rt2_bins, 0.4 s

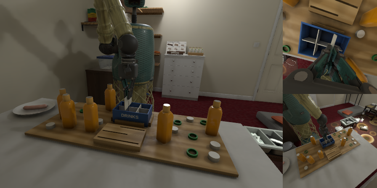R 704 -35 143, 1 0 -100, -29 -96 0, 2. Camera 1374 -22 373, -95 7 -32, 7 100 3

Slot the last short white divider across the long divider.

0 127 128 110 128 128 128 255
